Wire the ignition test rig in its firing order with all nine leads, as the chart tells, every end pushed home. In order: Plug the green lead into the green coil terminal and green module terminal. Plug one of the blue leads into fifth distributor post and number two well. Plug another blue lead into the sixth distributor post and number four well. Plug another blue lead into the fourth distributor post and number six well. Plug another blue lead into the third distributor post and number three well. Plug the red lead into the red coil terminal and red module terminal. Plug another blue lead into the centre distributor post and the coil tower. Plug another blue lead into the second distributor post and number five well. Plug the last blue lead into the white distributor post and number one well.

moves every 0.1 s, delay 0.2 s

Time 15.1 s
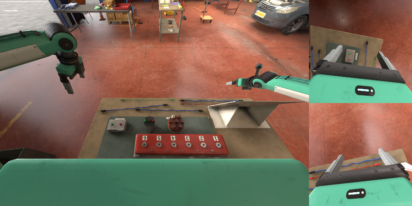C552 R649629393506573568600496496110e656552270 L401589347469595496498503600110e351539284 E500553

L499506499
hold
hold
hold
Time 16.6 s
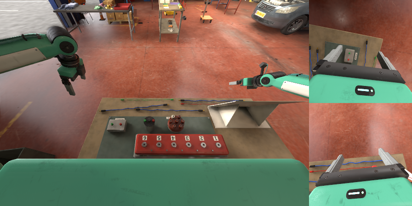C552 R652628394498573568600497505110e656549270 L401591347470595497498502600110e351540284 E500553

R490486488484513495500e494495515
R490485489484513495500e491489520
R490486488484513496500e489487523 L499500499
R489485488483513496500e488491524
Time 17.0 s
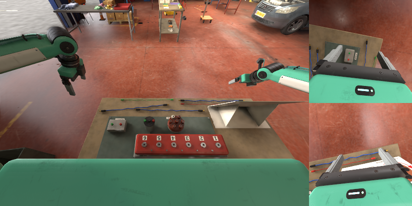C552 R648623390511584552599492492110e655548273 L401592347470595497498502600110e351540284 E500553

R489485487483512495500e487495526
R489486487483512496500e485492527
R489485487484513496500e482487529
R489484487484513496500
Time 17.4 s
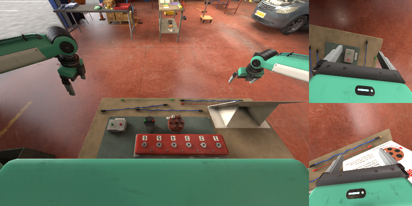C552 R644617384527594523594480474110e649543284 L401592347470595497498502600110e351540283 E500553

R488484487483512496500
R488484487483512496500
R488484487483512496500
R488483487483513496500
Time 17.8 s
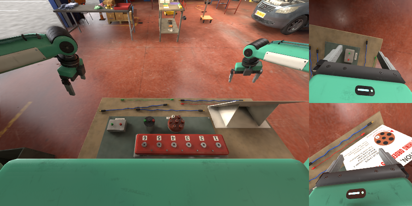C552 R640611380533594498588468464110e644539292 L401591347470595497498502600110e351540283 E500553

R488483488484512496500
R491486490488509496500
R495493494494505498500
hold
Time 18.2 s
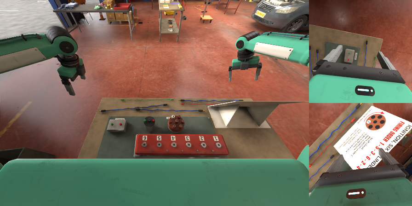C552 R634604375536588469578454458110e635536302 L401591347470595497498502600110e351540283 E500553

hold
hold
hold
R500499499
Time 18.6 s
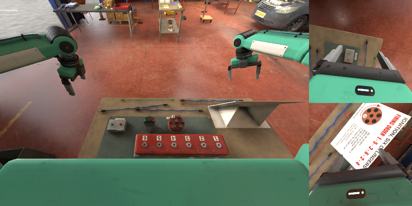C552 R633602373535586463575450457110e633536304 L401591347470595497498502600110e351540283 E500553

R501500499
hold
hold
hold
R487507502504502501460e496500505 L503508505500500502460e506496509
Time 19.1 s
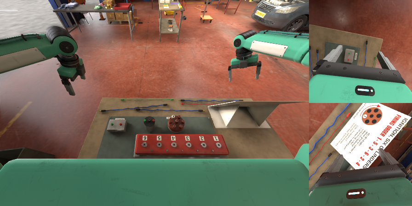C552 R633603373536586463575450457110e633536304 L401591347470595497498502600110e351540283 E500553

R473516507509504501460 L507518512500500504460
R462522512513507502460 L509525518500501506460
R455525515516509502468 L510529521500500507466
R450526518518510501500e490507511 L512531523500500508500
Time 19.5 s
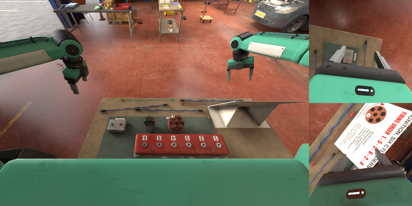C552 R628606375534588467574454452076e632536305 L402595350467595497498502600078e353540287 E500553

R447526518519511500500e485506516 L512532525501500508500
R446526518518512498500e480506519 L512532525501500508500
R446526518518513496500 L513533525500500508500
R446527517517514494500 L514535526500500508500
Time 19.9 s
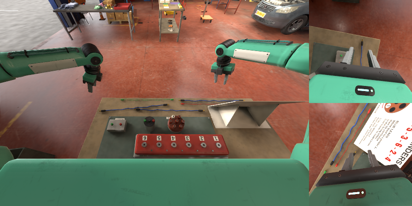C552 R606618383529595487566470431044e629539309 L407609360456590497498502600044e363543301 E500553

R448529515516514492500 L513535527501501508500
R448530512516514490500e452513531 L513536527501501508500
R449530509515515489500e444515531 L513538526501500509500
R449530506515516488500 L515539525501500509500
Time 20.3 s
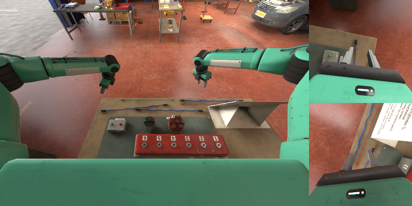C552 R582631391537593505547485413044e615544320 L413625372445584496497503600044e378550315 E500553

R450530503515516487500 L517537523501501509500
R449528501514515487500 L521535520502502509500e552527521
R450526498513514486500 L523533516502502509500
R459525496511513487500 L521530512502501508500
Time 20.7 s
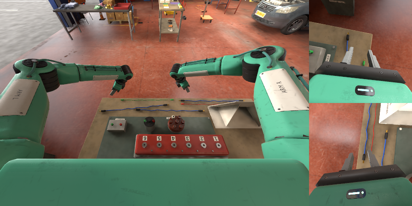C552 R560645394555582514524500403044e589553332 L419643384434575496497502600044e397561326 E500553

R467525496510511489500 L517529508501501507500
R481524497507508492500 L509527505501501506500
R493522497505506494500e473536492 L503523502501501504500
R500513498 L501513500
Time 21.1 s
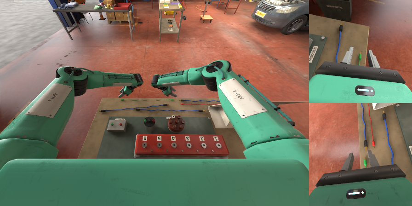C552 R541657394573567514505514401044e561569335 L428657390425566498498501600044e417573331 E500553

hold
R501499499
R500499498500500500500 L500499498
R500499499
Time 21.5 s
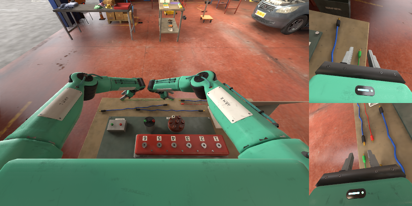C552 R539663393577563512501518402044e555577333 L429664391423564499499500600044e422578331 E500553

hold
R501499499
hold
R502498498 L501498499
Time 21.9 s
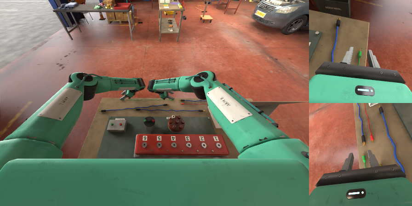C552 R539663393577563512501518402044e554578333 L429664391423564499499500600044e422578331 E500553

L502498499
R501498499
hold
hold
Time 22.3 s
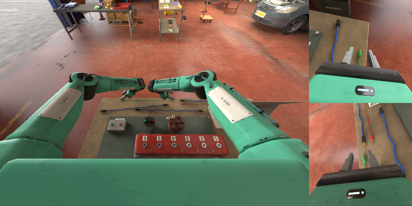C552 R540663393577563512501518402044e555577333 L429663392423564499499500600044e422578331 E500553

hold
R500509499500500500474 L494499500500501500474
R500520499500499500500 L489501501500502500500
R500521499 L492510501500502500500
R501517500 L498519499
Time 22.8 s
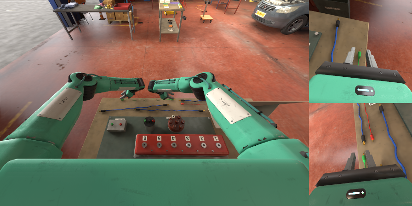C552 R539666393577563512501518402021e554579332 L427664392423564500500500600024e421578331 E500553

R501513499e493518493 L501521499
R501509498e496516494 L501517499e515514498
R501505498 L501512498
R501501499 L500509499
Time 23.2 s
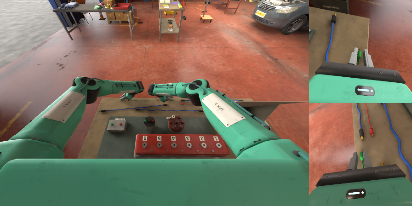C552 R539673394577563513502518402018e551586330 L426672392423564501501500600018e423583330 E500553

hold
L500504499
hold
R501501499500500501482 L500504499500500500482
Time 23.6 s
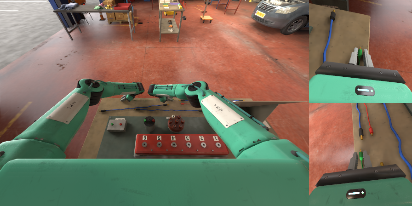C552 R539674394577562513502518402018e550588330 L426674393423563501501500600018e425586330 E500553

hold
hold
hold
hold
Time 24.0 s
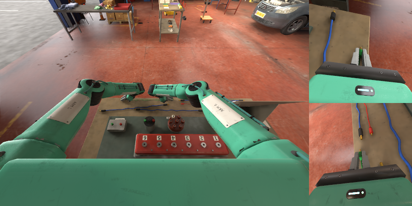C552 R539674394577563513502518402010e550588330 L426674393422562501501500600010e426586330 E500553

hold
L500501499
L501498498
L501498496
L501497494
L501498495
L500498497500500500510
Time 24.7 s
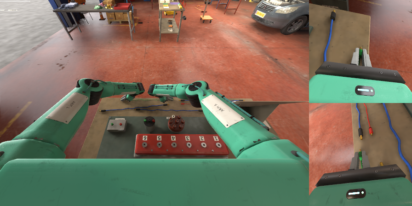C552 R539674394577563512501517402010e551588330 L426674392423563501501500600010e425585330 E500553

R501500500501500500500 L500499498500500500508
hold
hold
L500497500500500500508
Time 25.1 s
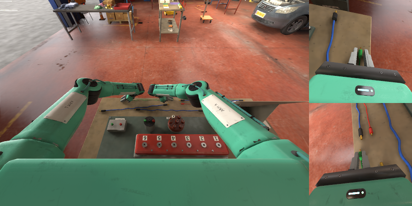C552 R539674394577563512501518402010e551588330 L426674391423563501501500600018e423584330 E500553

L500489499
L500480499500500500520
L500477499
L500478499
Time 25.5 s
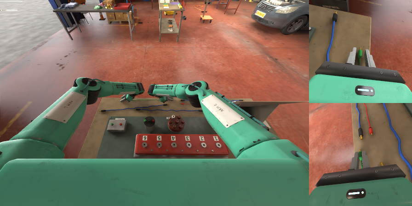C552 R539674394577563512501518402010e550588330 L426672391423563501501500600026e422583330 E500553

L500486500
L500495499
hold
hold
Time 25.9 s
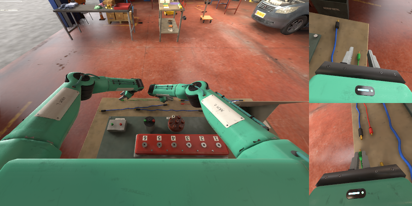C552 R539674394577563513501518402010e550588330 L426664391423564501501500600044e419578331 E500553

L501510499500497500474
L501520499500495500500e521519499
L501522499500496500500
L501517500
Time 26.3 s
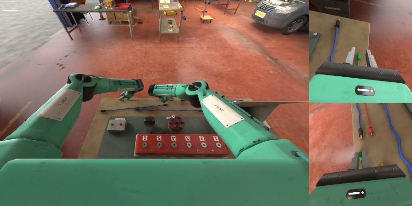C552 R539674394577563513501518402010e551588330 L426667391423564499498500600023e420579331 E500553

L501514499
L500509499
L500505499
L500504498500501500482
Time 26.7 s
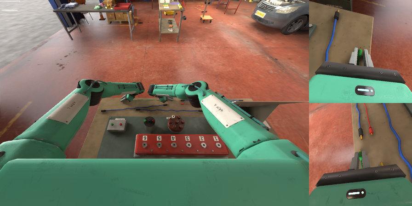C552 R539674394577563513501518402010e550588330 L426674391423563497496500600018e426586330 E500553

hold
hold
hold
hold
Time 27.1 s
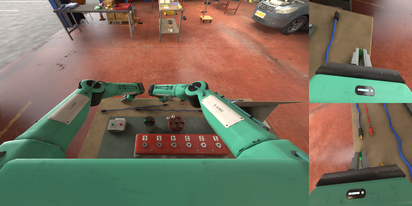C552 R539674394577563513501518402010e550589330 L426674392422562497496500600011e426587330 E500553

hold
L500501499
L501498499
L501498497
L501498496
hold
L500498498500499500510
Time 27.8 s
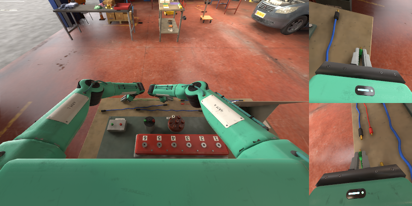C552 R539674394577562512501518402010e550588329 L426674391423563498497500600011e425586329 E500553

L500498499500499500508
hold
hold
L501498499500500500507
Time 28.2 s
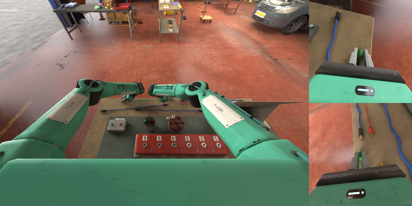C552 R539674394577563513501518402010e550588330 L426674390423563497496500600019e425586329 E500553

L500490499
L500480499500500500524
L499476499
L499478499
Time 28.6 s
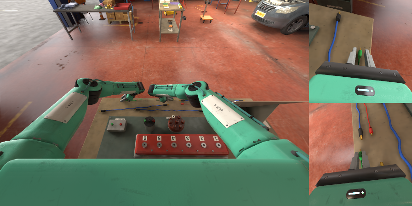C552 R539674394577563512501518402010e550588329 L426671390423563497496500600036e424585330 E500553

L500486499
hold
hold
hold
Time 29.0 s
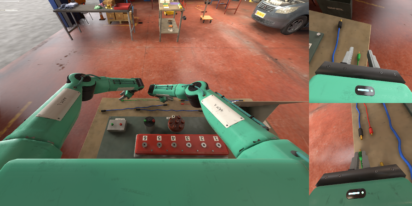C552 R539674394577563513501518402010e550588330 L426664390423564497496500600044e420579331 E500553

hold
L512501500500502491468e496495500
L521504500500503483500e490493500
L515509500500502488500
L505516499500501496500
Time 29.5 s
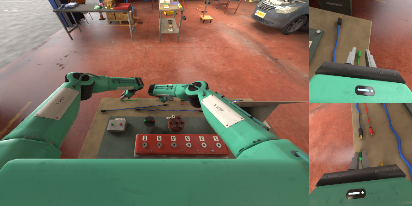C552 R539674394577563512501518402010e550588329 L429664391429570498498500600018e419577331 E500553

L502519499
L501517499
L500513499
L500509499500500500508
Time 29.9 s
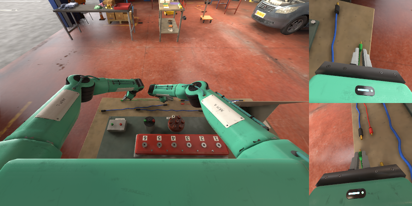C552 R539674394577563512501518402010e550588330 L432671391434575499499500600012e418580330 E500553

L501504499
hold
hold
L499502500
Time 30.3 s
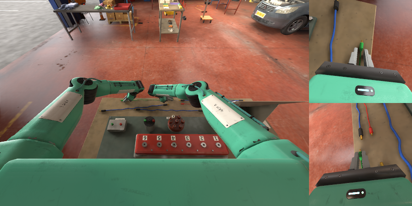C552 R539674394577563513501519402010e550588330 L432674391434575499499500600019e420583330 E500553

L496502500500500503500
L491501500500500506500
L485501500500500510500
L483501500500500512500
L487503499500500508500
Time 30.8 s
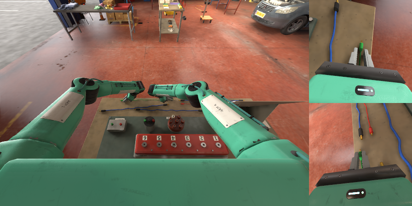C552 R539674394577563513501518402010e550588330 L431674391430572499499500600019e421584330 E500553

L492505498500500503481
L493505498
hold
hold
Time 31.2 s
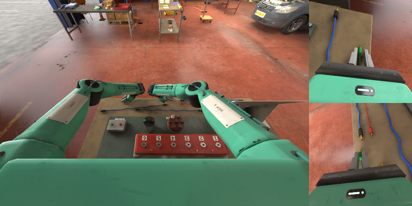C552 R538674394576563513501518402010e549588330 L427674392423563500499500600011e424586330 E500553

hold
hold
L495505497499499500510
L495505497500500500507
hold
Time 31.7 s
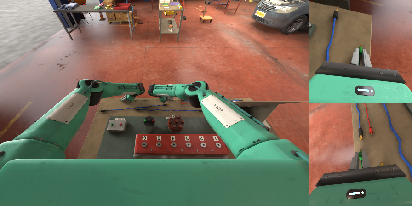C552 R539674394577563513501518402010e550588330 L427674391423563500499500600011e425586330 E500553

hold
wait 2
L494501501
L493497501
L494499501
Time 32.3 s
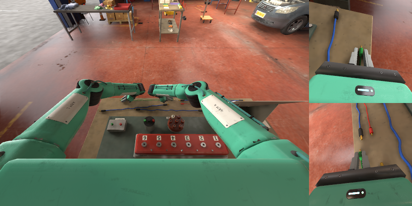C552 R539674394577563513501519402010e550588330 L427674391422563500500500600018e424586330 E500553

L500501500
L502501499
hold
hold
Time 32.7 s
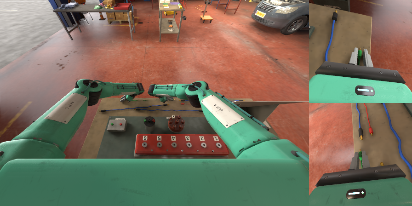C552 R540674394577562513501518402010e551588330 L425674391422563500499500600017e424586329 E500553

L502501499500501499483
hold
hold
hold
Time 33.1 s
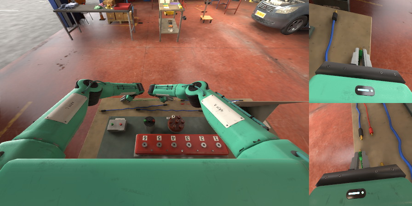C552 R540674394577563513501518402010e550588330 L425674391422563500500499600011e424586330 E500553

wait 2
R499488499500499504500 L502488498500500496500e493488503
R498475497499498508500 L501476497500500492500e478475503
R495468492498498514500 L499471494499500485500
R489469485496498520500 L498474487499500480500
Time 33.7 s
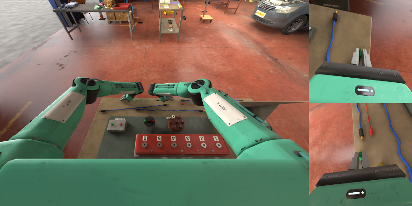C552 R539671393574566514502518402010e553586330 L426671391425566501500499600010e422584329 E500553

R483473477495498523500 L495479481499501477500
R478476471495498524500 L493484477498501475500
R474478467495498524500 L493488472498501474500e442487473
R471479464495498525500e538493493 L495489468498501474500
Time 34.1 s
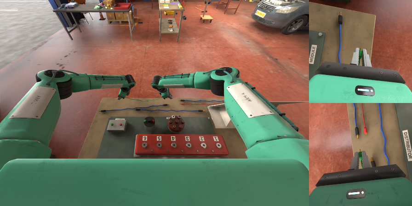C552 R532659385547587511501512401010e578571333 L424661384452588500502501600010e393570323 E500553

R469479461496498525500e536496491 L497489465498501474500
R468479460497498526500e533501490 L499490463498500474500
R466479458497499526500 L502491461498500474500
R464479456497499526500 L504491460497500474500
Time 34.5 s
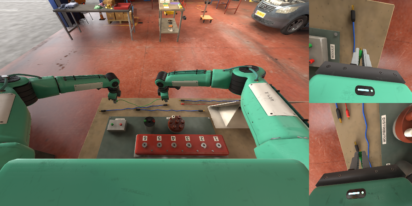C552 R520651370516598508501507400010e591568331 L422657371485599499504501600010e374566312 E500553

R463481455497498526500 L506492459498500475500
R463482454498498526500 L506492456498499475500
R464481454498499526500e520518486 L506492452499498475500
R465482455498500525500e516519487 L504492451500498476500
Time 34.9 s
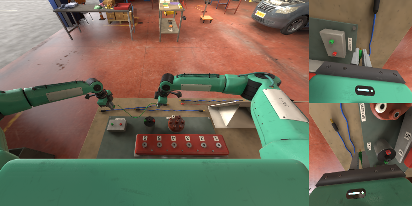C552 R504642352478597504501504400010e604572325 L424654354523597497505502600010e356568292 E500553

R470488460498500522500 L503495455500498478500
R477496468499499519500 L502501463500497482500
R485507479499499515500 L501510475500498486500
R492515488499500510500 L502516486500499490500
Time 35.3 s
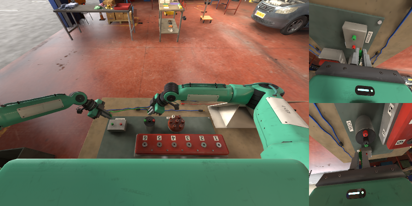C552 R490636334446584501500502400010e611581321 L426651334554584499502500600010e345569270 E500553

R497511495500500506500 L501512494
R500503498500500502500
hold
hold
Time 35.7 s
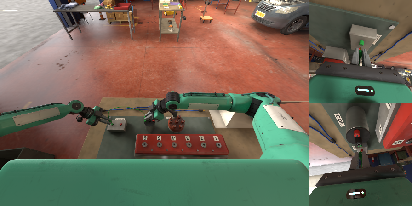C552 R487641330435576500501501400010e613590315 L426656329564577500500500600010e343570263 E500553

hold
hold
R501500499
hold
